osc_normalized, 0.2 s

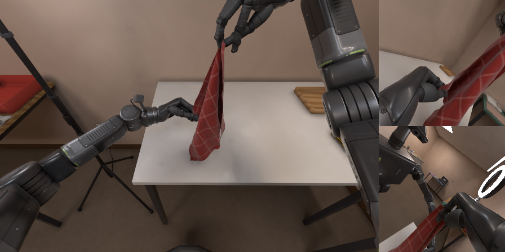R 485 -92 1215, -17 44 -88, -41 78 47, 0, tips 9 59 117, 20 37 120, 4 67 125, -13 52 122, -27 54 109. L 536 -25 962, -32 -92 -24, -91 37 -18, 0, tips 15 -41 126, 21 -51 126, 4 -48 126, -12 -47 122, -27 -49 109. Base. Head 0 42. Camera 112 0 1348, 69 0 -72, 0 -100 0

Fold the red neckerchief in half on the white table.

[0.000, 0.000, 0.000, 0.000, 0.000, 0.000, 1.00, 0.000, 0.000, 0.000, 0.000, 0.000, 0.000, 0.000, 0.000, 0.000, 0.000, 0.000, 0.000, 0.000, 0.000, 0.000, 0.041, 0.082, 0.036, 0.028, -0.018, 0.014, 1.00, 0.000, 0.000, 0.000, 0.000, 0.000, 0.000, 0.000, 0.000, 0.000, 0.000, 0.000, 0.000, 0.000, 0.000, 0.000, 0.000, 0.000, 0.000, 0.000, 0.000]
